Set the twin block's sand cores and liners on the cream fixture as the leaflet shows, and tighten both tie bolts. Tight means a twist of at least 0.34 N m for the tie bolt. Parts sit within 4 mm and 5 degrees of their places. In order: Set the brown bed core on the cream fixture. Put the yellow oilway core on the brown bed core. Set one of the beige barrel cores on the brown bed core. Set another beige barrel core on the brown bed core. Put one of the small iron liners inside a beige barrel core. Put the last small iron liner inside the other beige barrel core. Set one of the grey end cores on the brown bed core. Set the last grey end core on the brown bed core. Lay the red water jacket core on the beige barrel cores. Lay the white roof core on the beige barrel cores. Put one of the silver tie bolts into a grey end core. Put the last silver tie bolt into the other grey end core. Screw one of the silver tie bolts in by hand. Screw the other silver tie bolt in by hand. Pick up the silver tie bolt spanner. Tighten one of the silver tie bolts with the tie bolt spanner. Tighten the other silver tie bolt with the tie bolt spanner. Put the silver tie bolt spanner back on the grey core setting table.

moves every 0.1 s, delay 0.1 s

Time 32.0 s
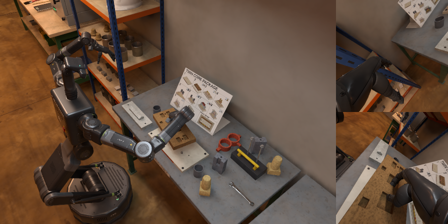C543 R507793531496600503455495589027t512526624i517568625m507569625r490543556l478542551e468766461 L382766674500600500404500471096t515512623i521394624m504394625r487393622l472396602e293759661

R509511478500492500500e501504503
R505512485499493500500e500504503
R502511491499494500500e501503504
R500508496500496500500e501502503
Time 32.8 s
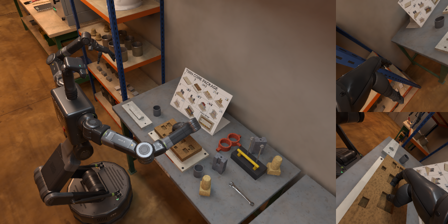C543 R512805522495600502442495581027t512526624i517568625m507569625r490543556l478542551e468769462 L382766674500600500404500471096t515512623i521394624m504394625r487393622l472396602e292759661

hold
hold
hold
R497491502
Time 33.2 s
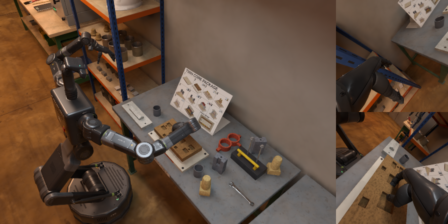C543 R512805522495600502442496582027t512526624i517568625m507569625r490543556l478542551e468768462 L382766674500600500404500471096t515512623i521394624m504394625r487393622l472396602e293759661

R497491503
hold
hold
hold
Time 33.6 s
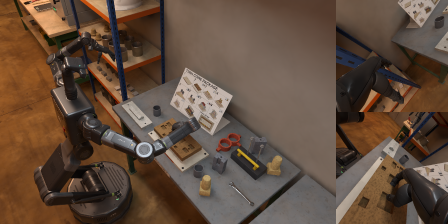C543 R512805522495600502442496582027t512526624i517568625m507569625r490543556l478542551e468768462 L382766674500600500404500471096t515512623i521394624m504394625r487393622l472396602e293759661

R498493500
R498495500
R499497501
R499497501
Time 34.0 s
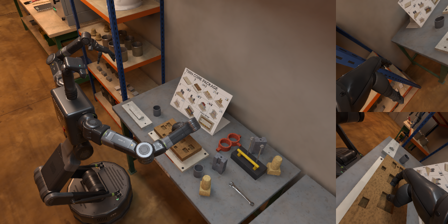C543 R512806522495600502442496581027t512526624i517568625m507569625r490543556l478542551e468769462 L382766674500600500404500471096t515512623i521394624m504394625r487393622l472396602e293759661

R499497501
R499498501
R499498501
R499497501
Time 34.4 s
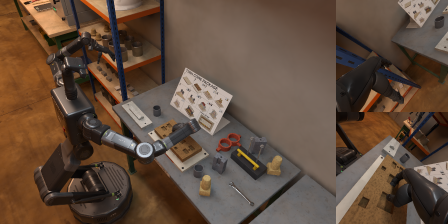C543 R512808523495600502442496582027t512526624i517568625m507569625r490543556l478542551e468770462 L382766674500600500404500471096t515512623i521394624m504394625r487393622l472396602e293759661

R498497501
R498498501
R498498500
R498497500
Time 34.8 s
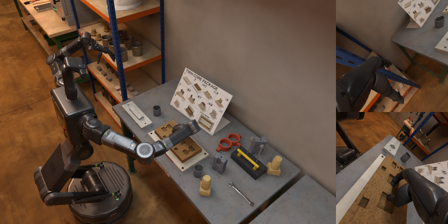C543 R512811523495600502442496582027t512526624i517568625m507569625r490543556l478542551e468770463 L382766674500600500404500471096t515512623i521394624m504394625r487393622l472396602e293759661

R498497500
R498497501
R498498501
R498498500501499500500
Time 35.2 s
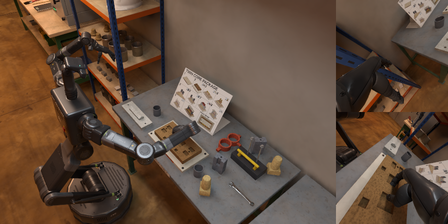C543 R512813523495600502442496582027t512526624i517568625m507569625r490543556l478542551e468771463 L382766674500600500404500471096t515512623i521394624m504394625r487393622l472396602e293759661

R498497500
R498495500
hold
hold
R499492500
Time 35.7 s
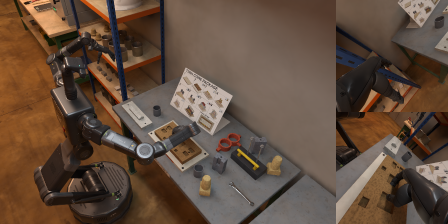C543 R512814523495600503442495581027t512526624i517568625m507569625r490543556l478542551e468772463 L382766674500600500404500471096t515512623i521394624m504394625r487393622l472396602e293759661

hold
hold
hold
R498492500
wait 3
R498498500500500500500t509549474i503472489m498476489
Rt503523493i502489497m499489496
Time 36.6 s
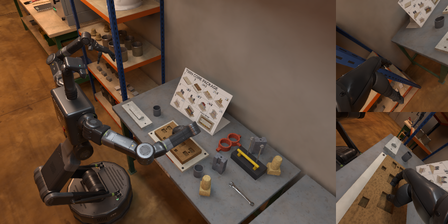C543 R513814523495600503442495581027t512526624i517568625m507569625r490543556l478542551e468772463 L382766674500600500404500471096t515512623i521394624m504394625r487393622l472396602e293759661

Rt499500500i499500500m499500500
Rt499499500i495501500m500501500
Rt500499500i497502500m500502500
Rt500500499i499502500m501502500
